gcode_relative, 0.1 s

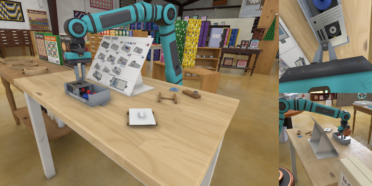R 763 -246 69, 1 1 -100, 97 -23 0, 19. Base. Camera 1200 398 277, -78 -52 -36, -56 83 4

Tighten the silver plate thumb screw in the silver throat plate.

G91 G1 X0.1 Y0.5 Z0.0 A0.0 B0.0 C-11.4 S0.1
